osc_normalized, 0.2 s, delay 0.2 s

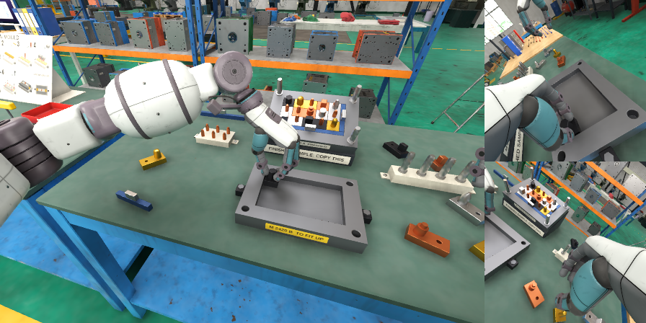R 621 -303 172, 0 0 -100, 98 17 0, 34, tips 21 31 153, 34 85 154, 9 86 155. L 699 72 60, -4 -2 -100, 4 100 -2, 12, tips 21 -38 153, 33 -71 155, 8 -70 154. Base. Camera 261 25 424, 76 23 -61, 29 -96 0

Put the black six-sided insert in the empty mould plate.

[0.000, 0.000, 0.000, 0.000, 0.000, 0.000, 0.43, 0.000, 0.000, 0.000, 0.000, 0.000, 0.000, 0.000, 0.000, 0.000, -0.001, -0.003, -0.017, 0.000, 0.000, 0.000, 1.00, 0.000, 0.000, 0.000, 0.000, 0.000, 0.000, 0.000, 0.000, 0.000, 0.000, 0.000, 0.000]
